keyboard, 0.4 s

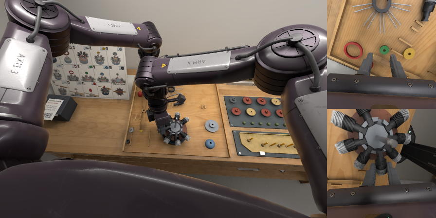R -8 551 246, 8 97 -25, 29 -26 -92, 23. L -57 559 482, 0 100 0, 37 0 -93, 37. Base. Head 13 58. Camera 650, 0 85 53, 100 0 0

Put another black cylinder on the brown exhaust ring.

R> d1 f5 w1 x15
